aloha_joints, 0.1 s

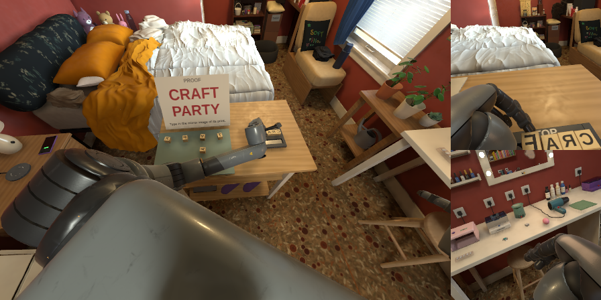R joints 4 138 -17 144 -130 65 10, 420 -410 1080, 76 -4 -65, -10 -99 -6, 96, tips 17 -13 122, 29 106 123, 6 107 125, -18 107 121. L joints 19 16 -39 84 -17 -60 108, 648 87 841, 38 -38 -84, -72 -69 -2, 12, tips 16 -26 123, 25 -64 125, 6 -45 64, -14 -43 56. Torso joints 708. Base. Head 27 58. Camera 112 32 1448, 48 25 -84, 46 -89 0
[0.331, 0.275, -0.685, 1.465, -0.301, -1.043, 1.878, 0.13, 0.016, -0.026, 0.123, 0.025, -0.064, 0.125, 0.006, -0.045, 0.064, -0.014, -0.043, 0.056, 0.078, 2.400, -0.298, 2.509, -2.264, 1.128, 0.180, 1.00, 0.017, -0.013, 0.122, 0.029, 0.106, 0.123, 0.006, 0.107, 0.125, -0.018, 0.107, 0.121, 0.708, 0.000, 0.000, 0.000, 0.480, 1.004]

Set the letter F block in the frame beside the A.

[0.326, 0.273, -0.688, 1.464, -0.308, -1.041, 1.883, 0.00, 0.019, -0.037, 0.121, 0.024, -0.052, 0.122, 0.006, -0.045, 0.064, -0.013, -0.043, 0.056, 0.078, 2.400, -0.298, 2.509, -2.264, 1.128, 0.180, 1.00, 0.017, -0.013, 0.122, 0.029, 0.106, 0.124, 0.006, 0.107, 0.125, -0.018, 0.107, 0.121, 0.708, 0.000, 0.000, 0.000, 0.479, 1.004]
